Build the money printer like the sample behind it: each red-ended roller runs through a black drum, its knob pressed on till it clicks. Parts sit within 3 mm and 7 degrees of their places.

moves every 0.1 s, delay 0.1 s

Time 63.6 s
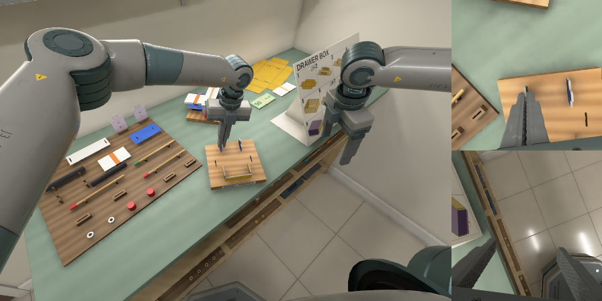C549 R581616353520598504516500401100e643540313 L495633372484599497597516517002e438541328

L501501499
L502501499
hold
L502501499501500497500
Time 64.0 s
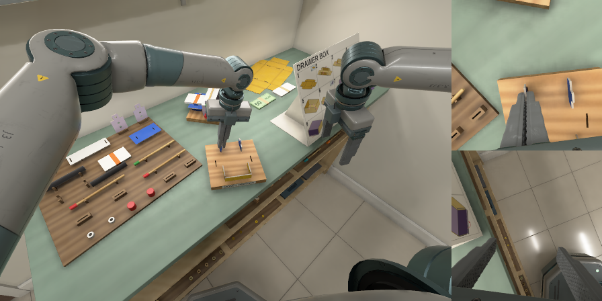C549 R581616353520598504516500401100e643540313 L495634372484599497597516517002e439541328

L500502499501500493500
L498503499502500489500
L497503498502500488500
L496503498502500489500e474504499
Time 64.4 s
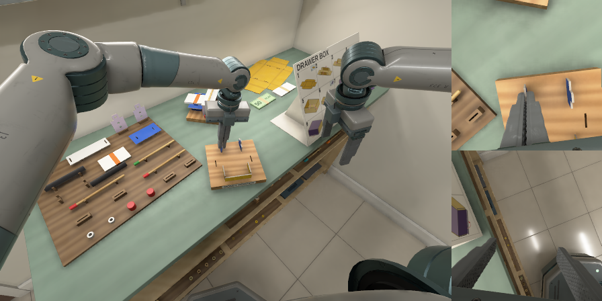C549 R581616353520598503516500401100e643540313 L495634372489599498598511517002e435542328

L497504498
L498504499501500496500
L498504499
hold
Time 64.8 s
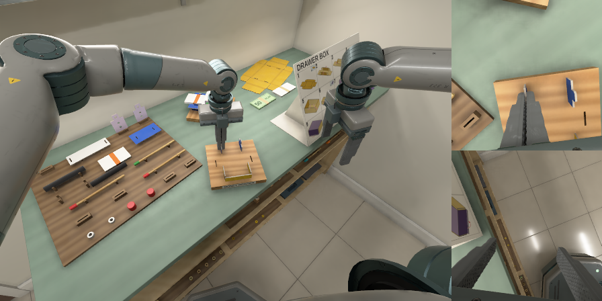C549 R581616353520598504516500401100e643540313 L495636372499600500598501517002e427542327

hold
hold
L499500499500500500511
hold
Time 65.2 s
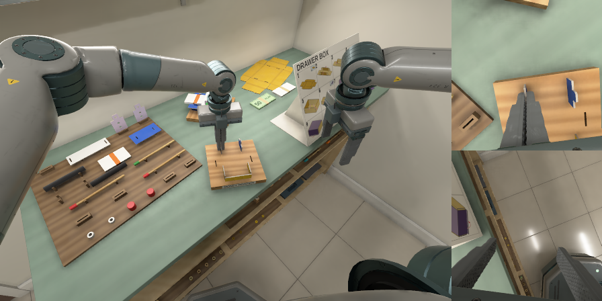C549 R581616353520598504516500401100e643540313 L495636372500600500598500517002e427543327

hold
hold
L499494498
L499487498
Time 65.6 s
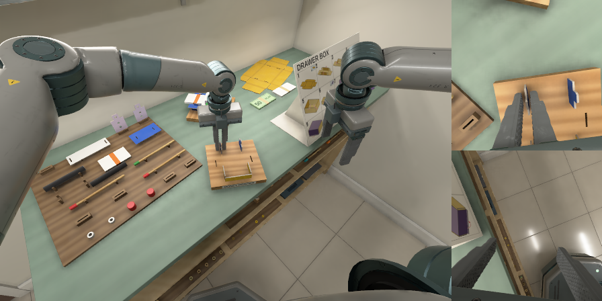C549 R581616353520598503516500401100e643540313 L495637372500600500598500517013e427543327

L497477499
L494468500500501500500
L482466504500504500500
L465472508500510500500
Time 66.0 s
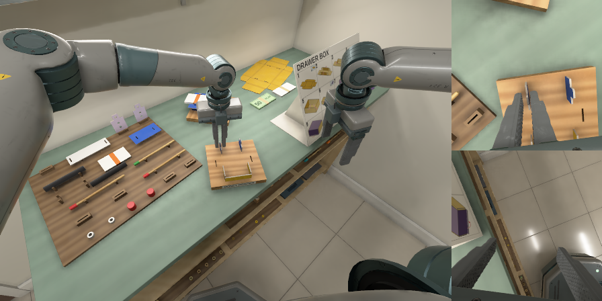C549 R581616353520598504516500401100e643540313 L494631372500600500599500517013e426540326

L449479512500514500500
L437485515500517500500
L432487516500519500506
L431487517500520500500
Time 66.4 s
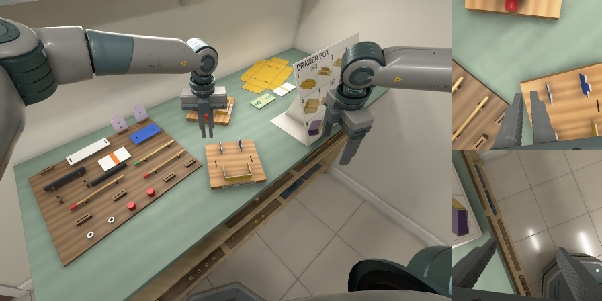C549 R581616353520598504516500401100e643540313 L481624375500600500600500505013e415536324

L431487517500520500500
L431487517500519500500
L430487517500519500500
L430488517500519500500
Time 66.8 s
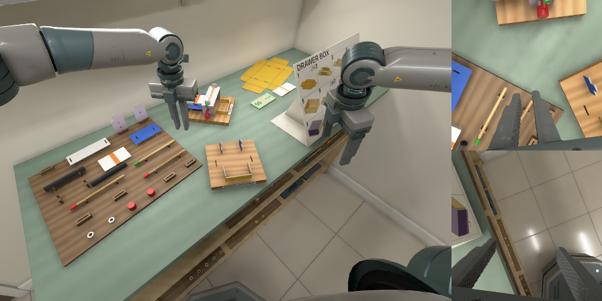C549 R581616353520598504516500401100e643540313 L459620381500600500598500483019e402536320

L430488517500520500500
L430488517500520501500
L430490517500520501500
L430492517501520501500
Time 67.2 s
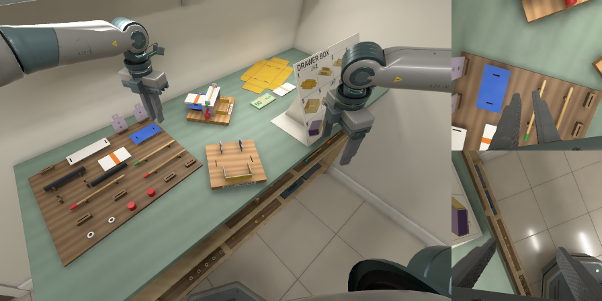C549 R581616353520598504516500401100e643540313 L437616387500600500593500462019e392537315

L430495517501520500500
L430498517501520500500
L433502516500519500500
L439507514500517501500
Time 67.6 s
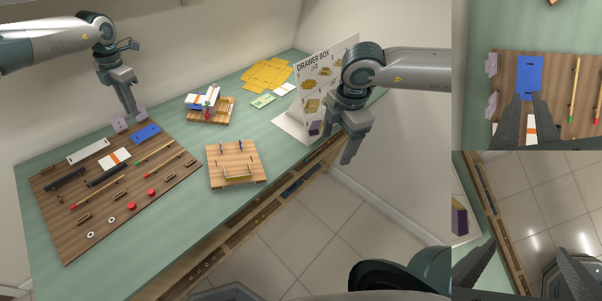C549 R581616353520598504516500401100e643540313 L415614393500600500582500443019e386539312

L452512511500513501500
L468515506501509501500
L483514503
hold
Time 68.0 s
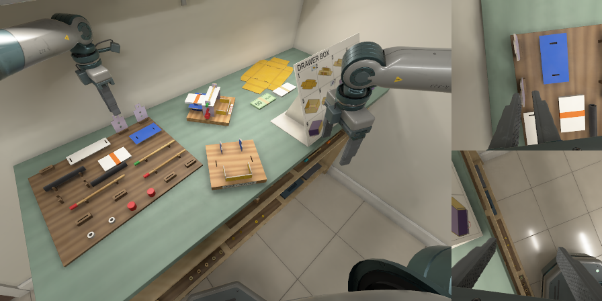C549 R582616353520598504516500401100e643540313 L399617397500600500572500430019e386543312

L497504499
L499500499500500500500
hold
hold
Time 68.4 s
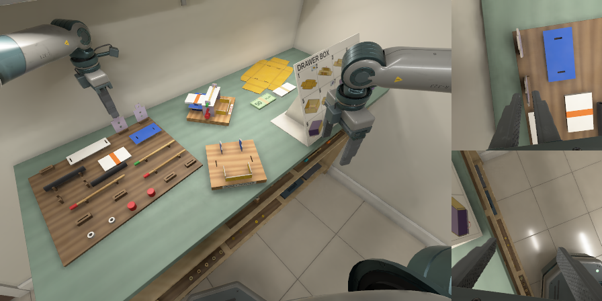C549 R582616353520598504516500401100e643540313 L397620397500600500570500429019e385545312

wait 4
L500499498
hold
hold
hold
L499504498
L499509498
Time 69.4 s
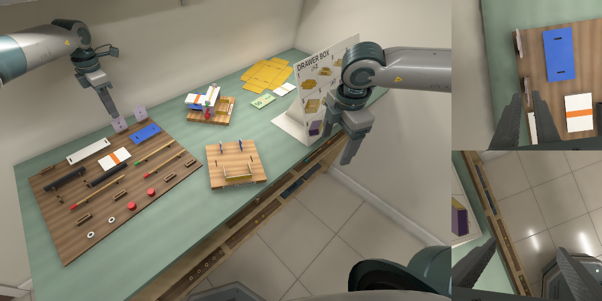C549 R582616353520598504516500401100e643540313 L397620397500600500571500429019e386545313

L499514498
L500517498
L500517498
L500515498
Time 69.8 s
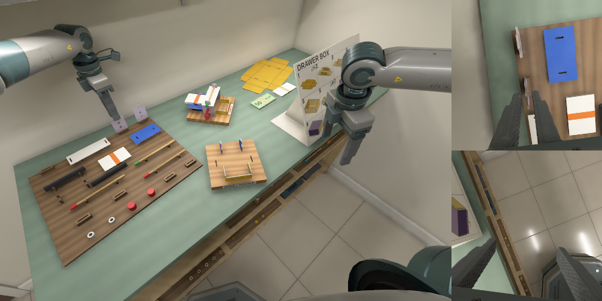C549 R582616353520598504516500401100e643540313 L397624397500600500571500429019e386547313

hold
hold
hold
L500500499500500500481
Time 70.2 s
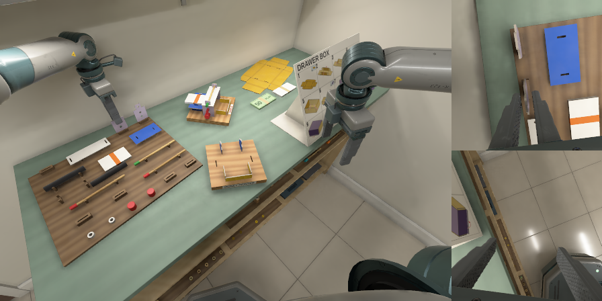C549 R582616353520598504516500401100e643540313 L397628397500600500571500429019e386549313

hold
hold
hold
hold
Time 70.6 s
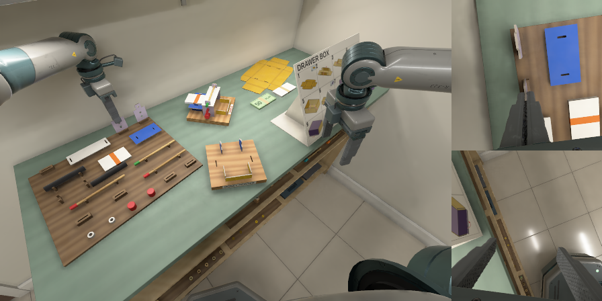C549 R582616353520598504516500401100e643540313 L397628397500600500571500429003e386549313

hold
L499492498e503495501
L499484498e503490501
L500474498
L504469497
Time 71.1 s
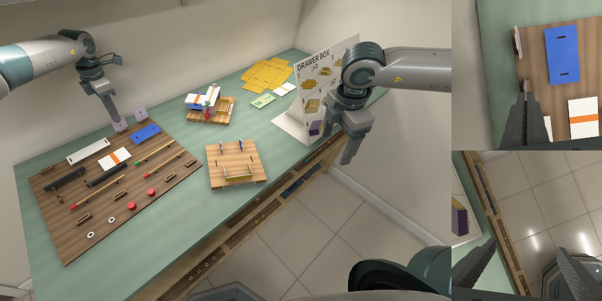C549 R582616353521598503516500401100e643540313 L397625397500600500570500429003e386547313

L515473492500497499500
L529479487500494499500
L545486480500490498500
L557490476499488498500
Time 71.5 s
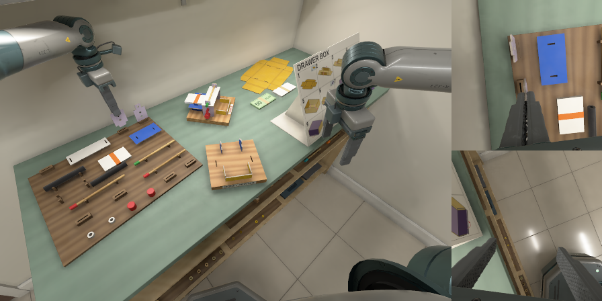C549 R582616353520598504516500401100e643540313 L403617395500600500573500432003e385542312

L564492473499487497500
L567494472499487497500
L568495472499486497500
L568495472499486497500
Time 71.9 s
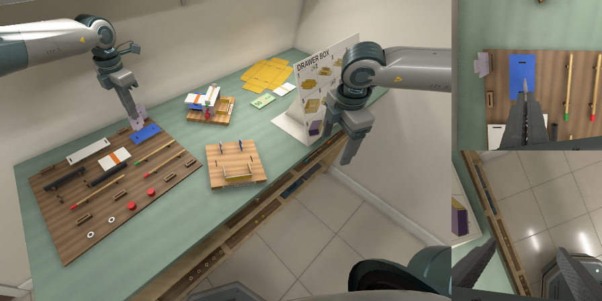C549 R581616353520598503516500401100e643540313 L423615388502600500582498443003e384538311

L568497471499486497500e516491508
L568498471499486497500
L567498471499486497500
L567498472499486497500
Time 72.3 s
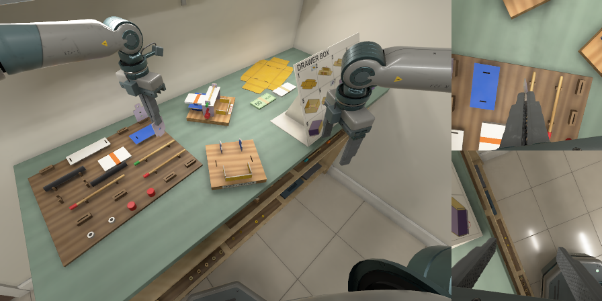C549 R581616353520598503516500401100e643540313 L445614379505600500590495456003e388535313

L567499472499486497500
L568499472499486497500
L568499472499486497500
L568499472499486497500
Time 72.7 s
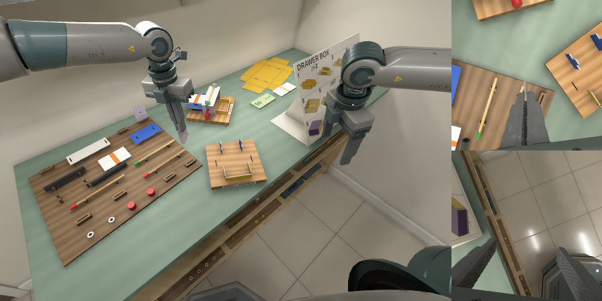C549 R581616353520598503516500401100e643540313 L466614371508600500595493471003e395532316

L568499472499486497500e538493513
L568499473499486497500
L569500478499484497500
L570503483499483497500
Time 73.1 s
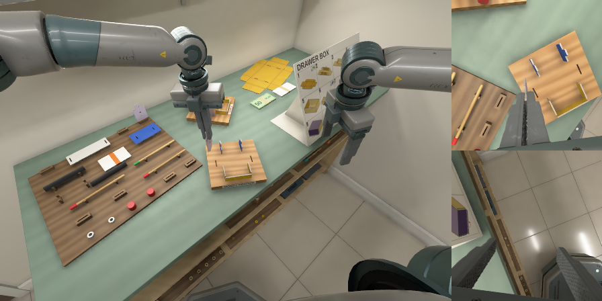C549 R581616353521598504516500401100e643540313 L488614363510599501598490486003e407530320

L569505491499481496500
L567508497499480496500
L556512501500482497500
L544516502500485497500
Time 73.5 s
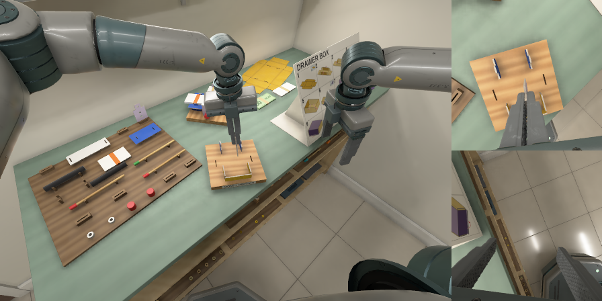C549 R581616353521598504516500401100e643540313 L510616360513599501599487507003e423530324

L527519502
L514519501
L505514500
hold
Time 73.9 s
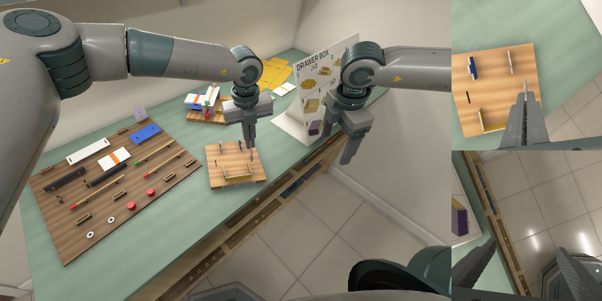C549 R581616353520598504516500401100e643540313 L519622361515599503597485517003e433534326

L499502499
hold
hold
hold
hold
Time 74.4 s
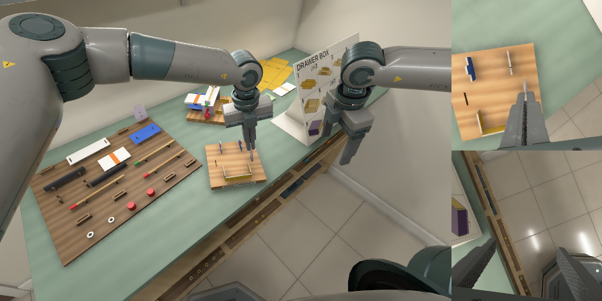C549 R581616353520598504516500401100e643540313 L519624361515599503597485517003e433535327

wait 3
L499500499
L500501499
L501503499
L501503499
L499502499
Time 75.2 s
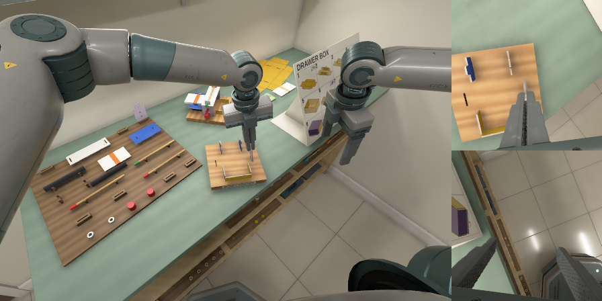C549 R581616353520598504516500401100e643540313 L520624361515599503597485517003e433536327

L498501499
L496500498
L496500498
L497500498499500502500
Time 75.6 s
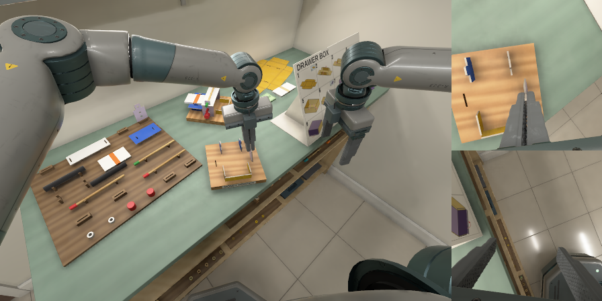C549 R581616353520598504516500401100e643540313 L519625361515599503597484517003e433536327

L499500499499500505500
L501501499499500508500
L502501499499500510500
L503502499499500510500
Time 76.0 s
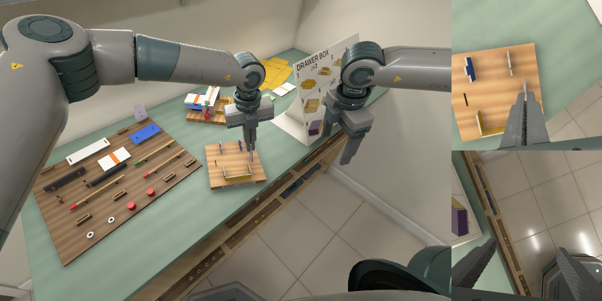C549 R581616353520598504516500401100e643540313 L520625361511599502598488517003e435536327

L503503499499500509500
L503503499499500507500
L502504499499500505500
L501504499
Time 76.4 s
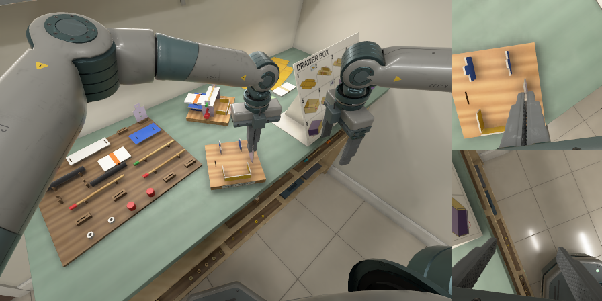C549 R581616353520598504516500401100e642540313 L521626361502600500598498517003e443536327

L500503499500500502500
hold
hold
hold
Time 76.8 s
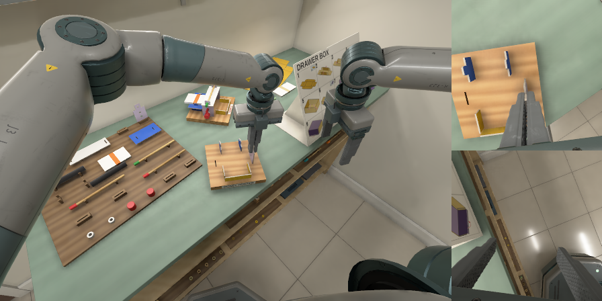C549 R581616353520598504516500401100e642540313 L521627361500600500598500517003e446536327

L499499499500500500510
hold
hold
hold
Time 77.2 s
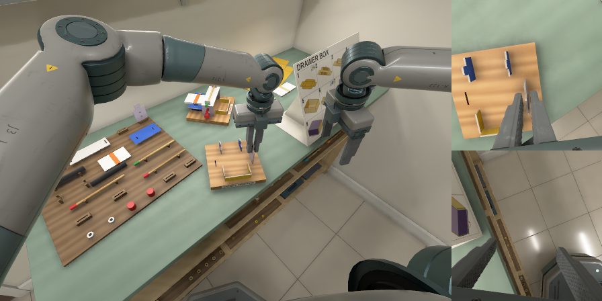C549 R581616353520598504516500401100e643540313 L521628362500600500598500517013e447536327

L500497499
R500499498 L500490499
R501499498 L499480499
L497468500
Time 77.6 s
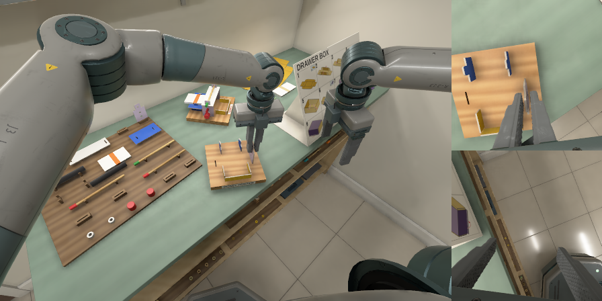C549 R581616353520598504516500401100e643540313 L521626362500600500599500517013e447536327

L490461503501502500500
R500498499 L474464510502506499500
L457473519503511499500
L442483526504514499500
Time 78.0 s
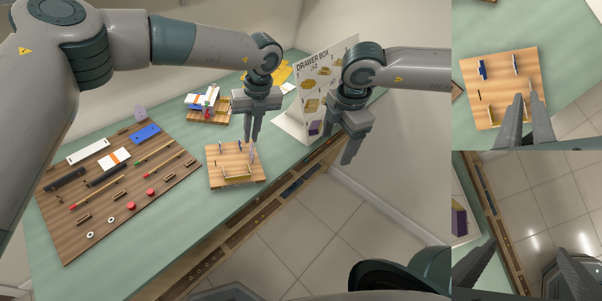C549 R581616353520598504516500401100e643540313 L517616364500600501599500514013e443530326

L435491530504516499506
L431495531504517498500
L431499531504518498500
L431500532505518499500e449507492
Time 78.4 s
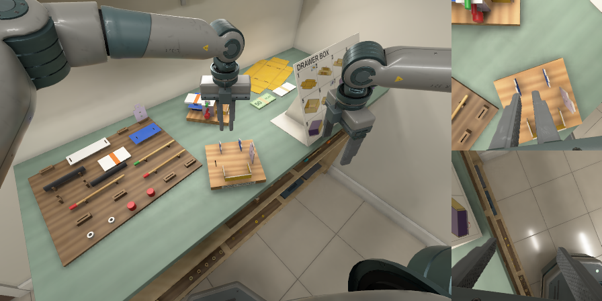C549 R582616353520598503516500401100e643540313 L497613373503600505600498496019e427529325

L431502532505517499500e453509491
L431502532505517499500e455511490
L430503531505517499500e456514489
L430502532505517499500e459515488
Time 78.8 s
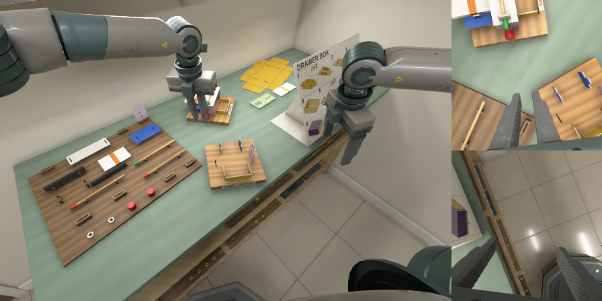C549 R582616353520598504516500401100e643540313 L475613384506599510597497477019e410531322

L431502532505517498500e462517488
L431503531505517498500e467516489
L431503531505518499500e472517490
L431503531506518499500
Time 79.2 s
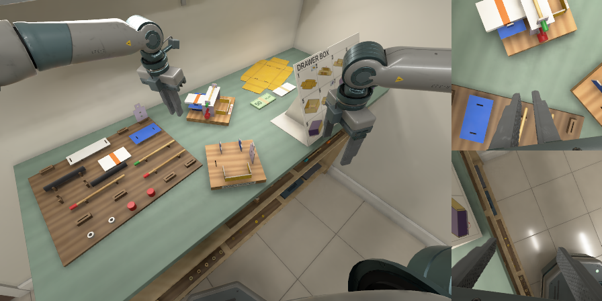C549 R582616353520598504516500401100e644540313 L454614394510599513591496459019e397536318

L431503531506518499500
L431503531506517499500
L432503531505517499500
L436503529505516499500
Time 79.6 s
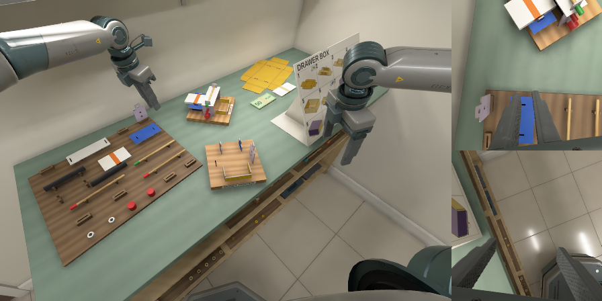C549 R582616353520598504516500401100e644540312 L432616404514598517581498442019e390541315

L444503525504514499500
L459508517504510499500
L475511510502507500500
L488510504
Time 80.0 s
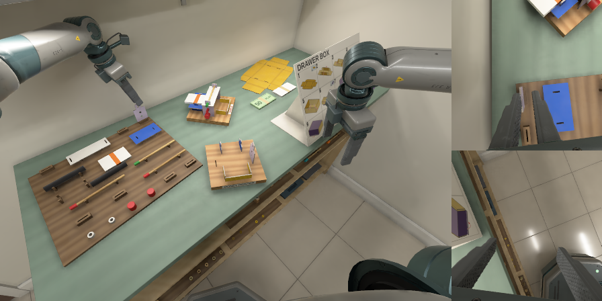C549 R582616353520598504516500401100e644541312 L415618412519597518572499430019e390547315

hold
hold
hold
hold
hold
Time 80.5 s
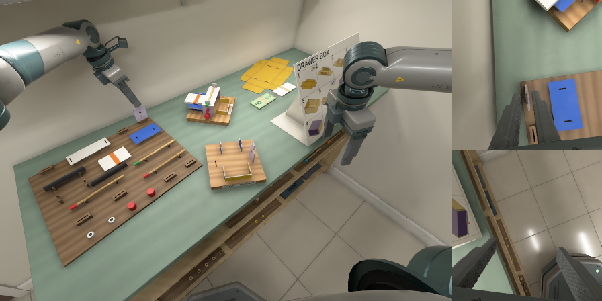C549 R582616353520598504516500401100e644541312 L413620413519597518570500429019e391549316

hold
L500499497
hold
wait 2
L499500498
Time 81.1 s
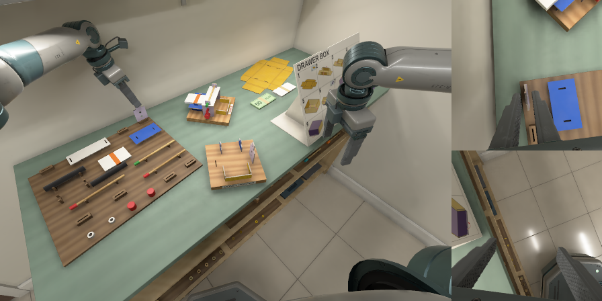C549 R582616353520598504516500401100e644541312 L413620413518597518570500429019e391549316

L499506499
L499514499
L499519499
L499520499501499500500
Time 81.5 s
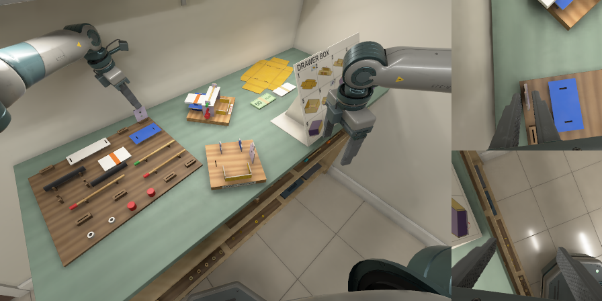C549 R582616353520598504516500401100e644541312 L413622413518597518570500429019e391550316

L499514499
L500508498
hold
L500500498500500500481
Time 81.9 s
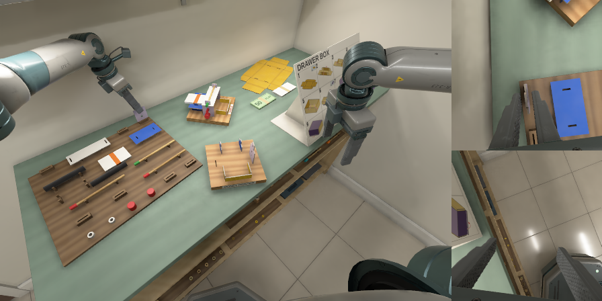C549 R582616353520598504516500401100e644541312 L413627413518597519571500429019e391553316

hold
hold
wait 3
L499491498
L499482498
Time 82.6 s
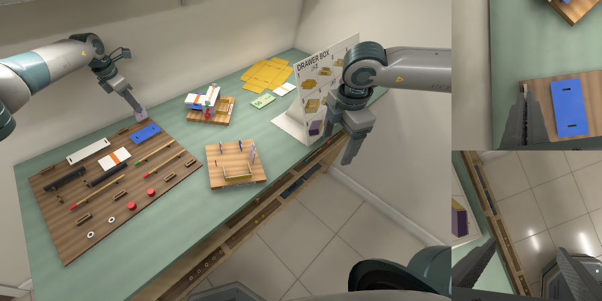C549 R582616353520598504516500401100e644541312 L413627413518597518571500429003e391553316

L501472498
L504468495501499500500
L516472487501495501500
L529478478501490501500
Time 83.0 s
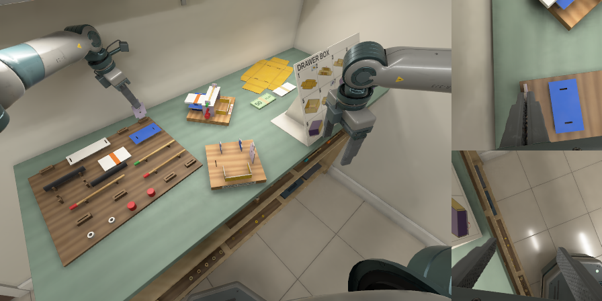C549 R582616353520598503516500401100e644541312 L414621413518597519571500430003e390549315

L544486468501485501500
L553489461502482502500
L558492457502480502500e494472493
L560494456501479502500
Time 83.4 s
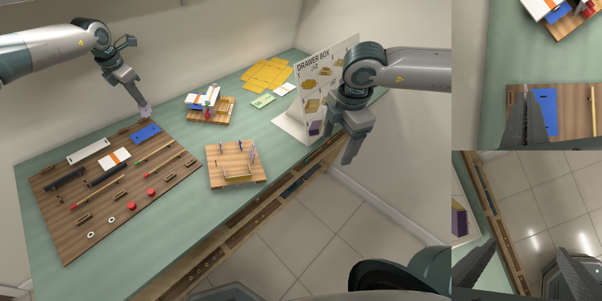C549 R582616353520598503516500401100e644541312 L425615405513597523580503440003e384542311

L560496455501479502500
L560498455500479502500
L560499455501479502500
L559499455500479503500
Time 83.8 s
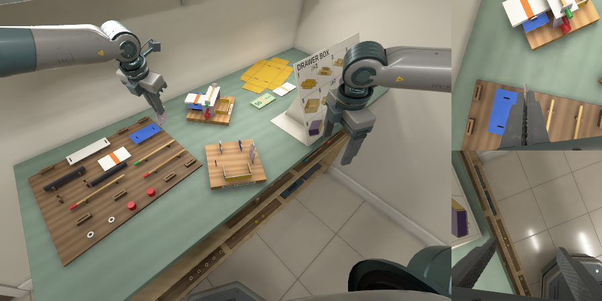C549 R582616353520598503516500401100e644540313 L444613392505596527591507460003e385533311

L559499455501479503500
L559500455501479503500
L559501455501479503500e555485519
L559503455500479503500
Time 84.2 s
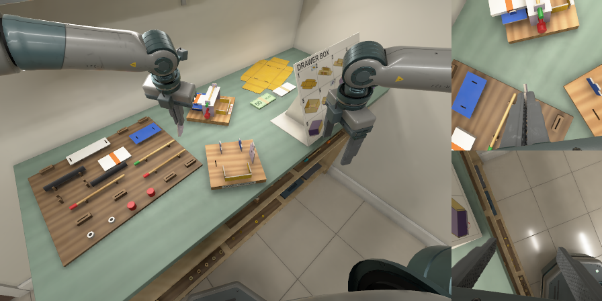C549 R582615353521598503516500401100e644540313 L463613378495596528598510482003e397527316

L559505455500479503500
L557508456500480503500
L549512462500482502500
L538515469500486502500
